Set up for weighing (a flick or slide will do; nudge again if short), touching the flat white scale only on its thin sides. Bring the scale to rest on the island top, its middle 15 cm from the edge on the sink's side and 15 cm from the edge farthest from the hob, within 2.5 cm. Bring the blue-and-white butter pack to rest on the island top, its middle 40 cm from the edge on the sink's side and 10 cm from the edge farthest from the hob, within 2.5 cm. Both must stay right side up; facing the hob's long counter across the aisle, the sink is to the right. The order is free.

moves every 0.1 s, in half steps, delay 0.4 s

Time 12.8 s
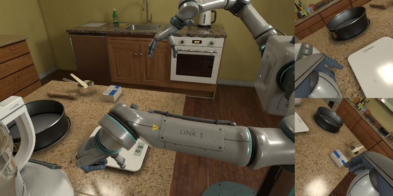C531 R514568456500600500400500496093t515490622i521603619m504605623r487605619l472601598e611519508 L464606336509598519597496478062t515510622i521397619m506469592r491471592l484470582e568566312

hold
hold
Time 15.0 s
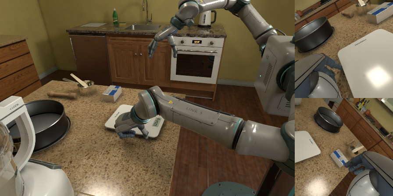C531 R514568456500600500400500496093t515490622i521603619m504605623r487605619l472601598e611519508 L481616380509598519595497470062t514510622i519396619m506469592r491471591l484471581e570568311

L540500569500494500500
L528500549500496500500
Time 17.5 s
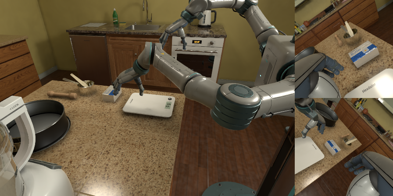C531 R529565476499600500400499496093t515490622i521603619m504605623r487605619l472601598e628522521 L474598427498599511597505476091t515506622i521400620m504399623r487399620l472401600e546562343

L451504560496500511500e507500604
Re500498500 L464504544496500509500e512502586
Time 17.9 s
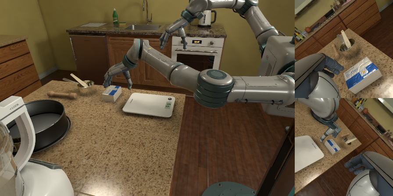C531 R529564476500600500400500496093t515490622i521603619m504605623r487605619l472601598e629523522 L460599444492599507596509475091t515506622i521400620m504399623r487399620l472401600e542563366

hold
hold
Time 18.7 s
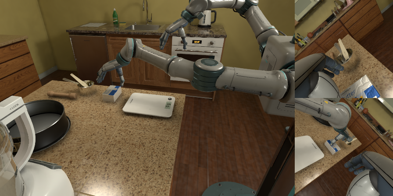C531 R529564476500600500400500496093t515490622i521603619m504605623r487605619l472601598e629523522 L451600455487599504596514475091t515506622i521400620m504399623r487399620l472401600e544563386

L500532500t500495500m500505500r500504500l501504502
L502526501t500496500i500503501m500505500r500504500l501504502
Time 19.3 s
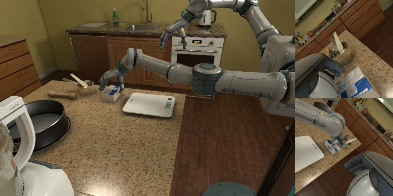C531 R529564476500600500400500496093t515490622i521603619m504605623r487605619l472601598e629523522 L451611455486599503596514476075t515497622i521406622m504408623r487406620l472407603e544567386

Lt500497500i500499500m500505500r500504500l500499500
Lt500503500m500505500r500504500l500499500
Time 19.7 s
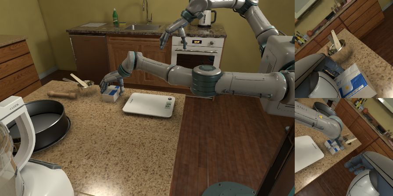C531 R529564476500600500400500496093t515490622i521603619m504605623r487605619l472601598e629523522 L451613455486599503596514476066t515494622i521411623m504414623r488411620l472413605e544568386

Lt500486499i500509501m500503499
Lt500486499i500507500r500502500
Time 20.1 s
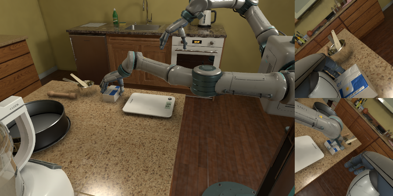C531 R529564476500600500400500496093t515490622i521603619m504605623r487605619l472601598e629523522 L451613455486599503596514476064t515494622i521411623m504417623r488416620l472413605e544568386

Lm500505499r500503500
L501498498t500487498l500499500
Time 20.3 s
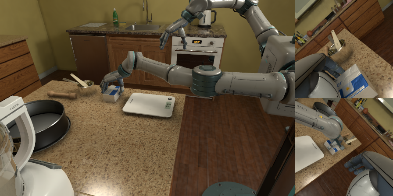C531 R529564476500600500400500496093t515490622i521603619m504605623r487605619l472601598e629523522 L451613455486599503596514476060t515492622i521415623m504417623r487417620l472418606e544568386

L501482496l500501500
Re498500499 L504460491e496490483
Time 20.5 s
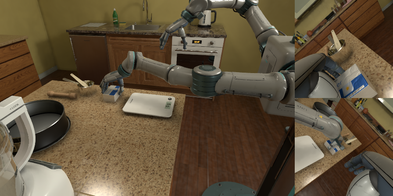C531 R529564476500600500400500496093t515490622i521603619m504605623r487605619l472601598e629523522 L451613455486599503596514476058t516490622i521416623m504417623r487417620l472418606e544568386

L508438475
L511432455t499488498m500505500r501503499l500498500
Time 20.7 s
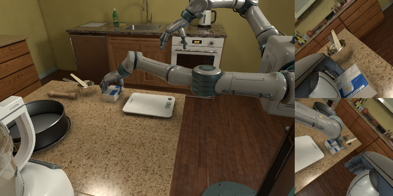C531 R529564476500600500400500496093t515490622i521603619m504605623r487605619l472601598e629523522 L451613455486599503596514476058t516490622i521417623m504418623r487417620l472419607e544568386

L512450425499500497500l500501500
L514478403500502496500t498489498l500499500e495496395
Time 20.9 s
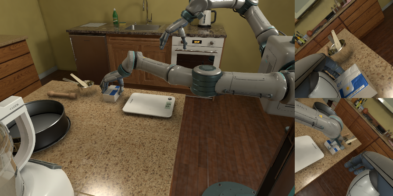C531 R529565476500600500400500496093t515490622i521603619m504605623r487605619l472601598e629523522 L451612454486599503596514476057t516490622i521417623m504418623r487417620l472419606e544567385

L515494388500502496500r500503500l500499500e503504386
L516498386498502495500e511506393
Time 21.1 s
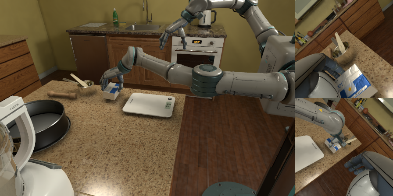C531 R529565476500600500400500496093t515490622i521603619m504605623r487605619l472601598e629523522 L452606452486599503596514476056t516489622i521417623m504418622r487418620l472420607e543565381

L521500390498502495500e519508400
L527498392500502496500
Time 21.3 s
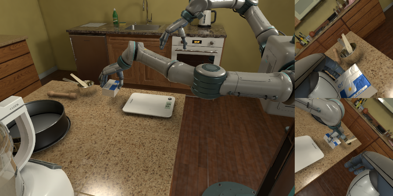C531 R529564476500600500400500496093t515490622i521603619m504605623r487605619l472601598e629523522 L453600445486599503596514476056t516489622i521417623m504418623r488418619l472419606e542563372

L535500393498502493500
L542498396
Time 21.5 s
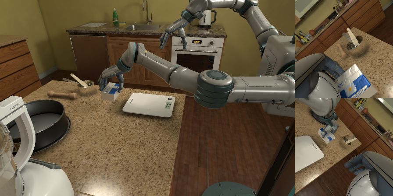C531 R529565476500600500400500496093t515490622i521603619m504605623r487605619l472601598e629523522 L455600433487599503596513475056t516489622i521417623m504418623r488418619l472419607e542563360

L553500402498502495500
L560498405498502495500e557508413
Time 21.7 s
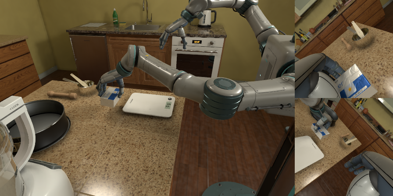C531 R529564476500600500400500496093t515490622i521603619m504605623r487605619l472601598e629522522 L457599421489599502596511474056t516489622i521417623m504418623r488418619l472418606e544564349

L566496412500502494500
L574500415500502494500
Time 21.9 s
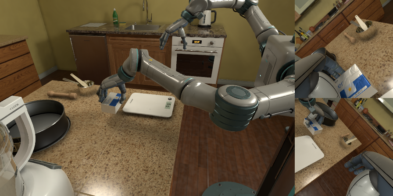C531 R529565476500600500400500496093t515490622i521603619m504605623r487605619l472601598e629522522 L461600410491600502596509474056t516489622i521417623m504418623r488418619l472418606e548564338

L577504418498504495500
L573510421498502495500
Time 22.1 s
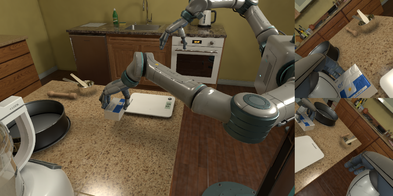C531 R529565476500600500400500496093t515490622i521603619m504605623r487605619l472601598e629522522 L466600399492600501596508473056t516489622i521417623m504418623r488418619l472418606e554564328

L565520431500502496500
L555532442
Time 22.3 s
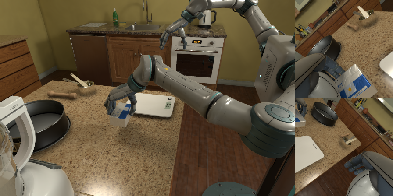C531 R529565476500600500400500496093t515490622i521603619m504605623r487605619l472601598e629522522 L473600389494600501596507472056t516489622i521417623m504418623r488418619l472418606e561565319

L537534461
L522526476
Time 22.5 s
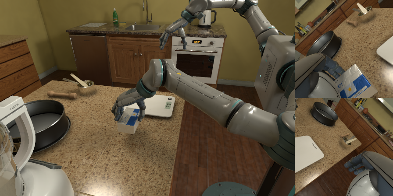C531 R529564476500600500400500496093t515490622i521603619m504605623r487605619l472601598e629522522 L482600380495600501596505471056t516489622i521417623m504418623r488418619l472418606e569565311

L511514489
hold
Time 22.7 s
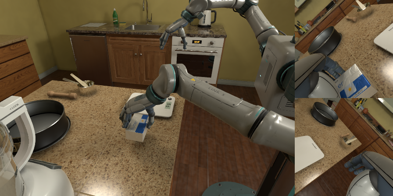C531 R529564476500600500400500496093t515490622i521603619m504605623r487605619l472601598e629522522 L489602373496600501596504471056t516489622i521417623m504418623r488418619l472418606e578565305

hold
hold
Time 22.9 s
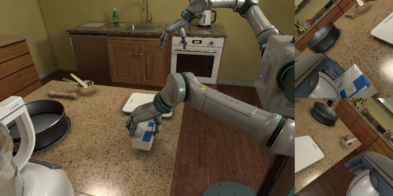C531 R529564476500600500400500496093t515490622i521603619m504605623r487605619l472601598e629522522 L494606368496600501595504471056t516489622i521417623m504418623r488418619l472418606e584566302

L499508502500500496500
L499520502498500493500
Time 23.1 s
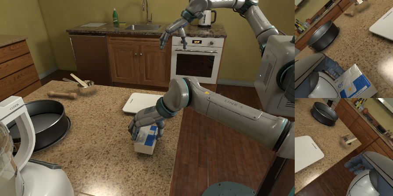C531 R529564476500600500400500496093t515490622i521603619m504605623r487605619l472601598e629522522 L495608367497600501595503470056t516489622i521417623m504418623r488418619l472418606e586566301

L497522501498500495500
L497516501499500497500
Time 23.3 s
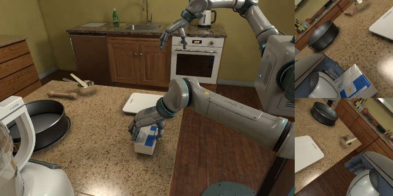C531 R529564476500600500400500496093t515490622i521603619m504605623r487605619l472601598e629522522 L495608367497600501595503470056t516489622i521417623m504418623r488418619l472418606e586566301

hold
hold
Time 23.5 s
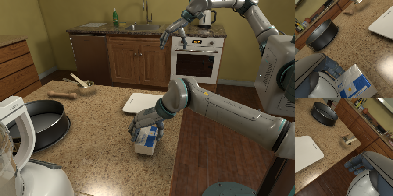C531 R529564476500600500400500496093t515490622i521603619m504605623r487605619l472601598e629522522 L495609367499600500595501470056t516489622i521417623m504418623r488418619l472418606e585566302

hold
L500504500
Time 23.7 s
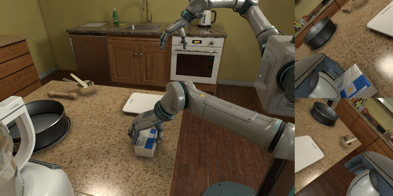C531 R529565476500600500400500496093t515490622i521603619m504605623r487605619l472601598e629522522 L495612367500600500595499470056t516489622i521417623m504418623r488418619l472418606e584566302

Lt499491499i500504500m501504499r500502500
L500500500t499497500i500501500m500501500r500501500
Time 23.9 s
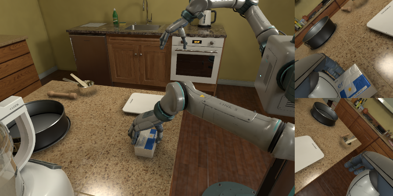C531 R529564476500600500400500496093t515490622i521603619m504605623r487605619l472601598e629522522 L495612367500600500595500470056t516489622i521417623m504418623r488418619l472418606e584566302

L500494500t500501500i500499500m500499500r500499500l500499500
L497480501t500503500i500496500m500496500r500496500l500497499
L499460502t500504500i500495500m500495500r500494500l500495499
L503438499t500516499i500484497m500483500r500483500l499485494
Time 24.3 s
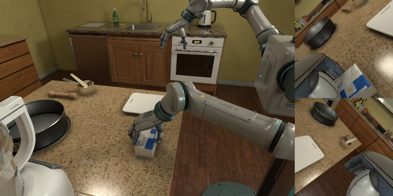C531 R529564476500600500400500496093t515490622i521603619m504605623r487605619l472601598e629522522 L495612367500600500595500470056t516489622i521417623m504418623r488418619l472418606e584566302

L507426494t500520499i500483496m500482500r500482501l500487495
L516420480t500515499m500484499
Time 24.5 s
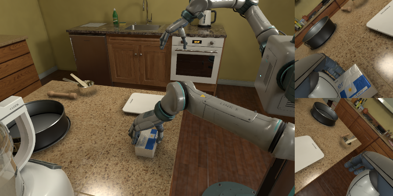C531 R529564476500600500400500496093t515490622i521603619m504605623r487605619l472601598e629522522 L495612367501600500595499470058t515490623i521416623m504417623r488418619l472418606e584566302

L527418468m500492499l500493496
L535424460t500501500m500497500r500496499
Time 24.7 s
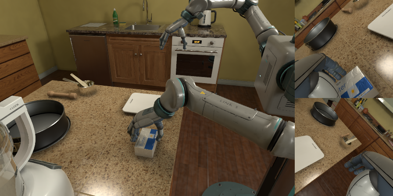C531 R529565476500600500400500496093t515490622i521603619m504605623r487605619l472601598e629522522 L495608367501600500596499470063t515492623i521413623m504415623r488415619l472415606e584566302

L535434460
L527452470
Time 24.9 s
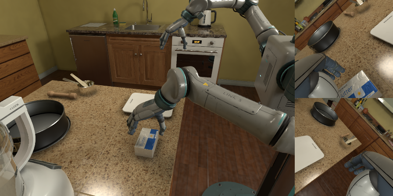C531 R529564476500600500400500496093t515490622i521603619m504605623r487605619l472601598e629522522 L496600366501600500595499470086t515504622i521403621m504403623r487403620l472405602e584565302

L516470480
L505486491
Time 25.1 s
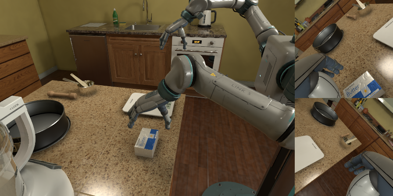C531 R529565476500600500400500496093t515490622i521603619m504605623r487605619l472601598e629522522 L498591363500600500596500471093t515510622i521397619m504396623r487397620l472402600e586564301

hold
hold
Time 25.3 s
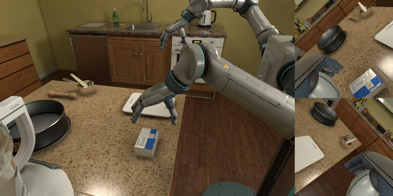C531 R529564476500600500400500496093t515490622i521603619m504605623r487605619l472601598e629522522 L502583359500600500596500470093t515510622i521397619m504395623r487395620l472399598e589564300

hold
hold
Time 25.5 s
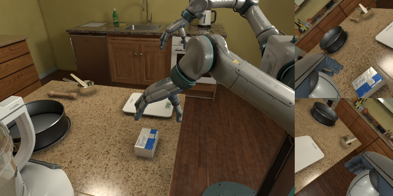C531 R529564476500600500400500496093t515490622i521603619m504605623r487605619l472601598e629522522 L504580356500600500595500470093t515510622i521397619m504395623r487394620l472398598e591565299

hold
hold
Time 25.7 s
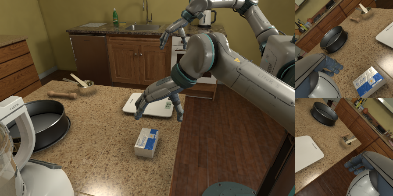C531 R529564476500600500400500496093t515490622i521603619m504605623r487605619l472601598e629522522 L504579356501600500595499470093t515510622i521397619m504395623r487394620l472398598e591565299

hold
hold
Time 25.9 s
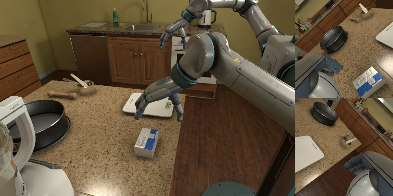C531 R529564476500600500400500496093t515490622i521603619m504605623r487605619l472601598e629522522 L504579356501600500595499470093t515510622i521397619m504395623r487394620l472398598e591565299

hold
hold
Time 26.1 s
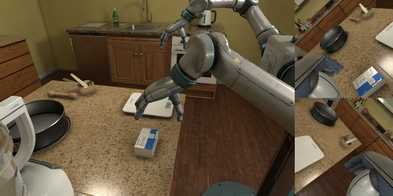C531 R529564476500600500400500496093t515490622i521603619m504605623r487605619l472601598e629522522 L504579356501600500596499470093t515510622i521397619m504395623r487394620l472398598e591565299

hold
hold
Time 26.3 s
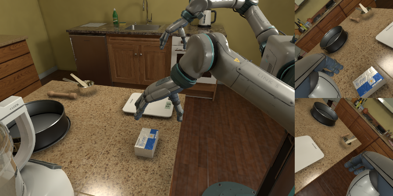C531 R529564476500600500400500496093t515490622i521603619m504605623r487605619l472601598e629522522 L504579356501600500596499470093t515510622i521397619m504395623r487394620l472398598e591565299

done
